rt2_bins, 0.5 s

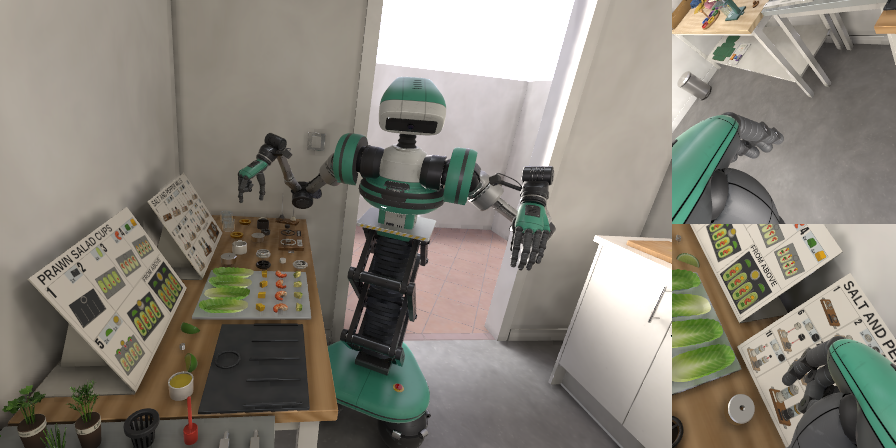R 305 -470 1038, 1 0 -100, 91 -41 1, 43, tips 15 7 125, 15 87 126, 6 44 74, -10 40 66, -22 39 59. L 371 386 1064, 0 0 -100, -100 0 0, 96, tips 15 12 123, 21 -106 124, 4 -106 125, -13 -107 122, -28 -104 102. Base. Camera 1334 244 1397, -88 -33 -33, -38 92 10

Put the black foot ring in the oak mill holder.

0 78 48 101 128 128 104 140 128 128 128 128 128 128 128 128 128 128 128 128 128 128 128 128 128 128 128 128 128 0 128 128 128 128 128 128 128 128 128 128 128 128 128 128 128 128 128 128
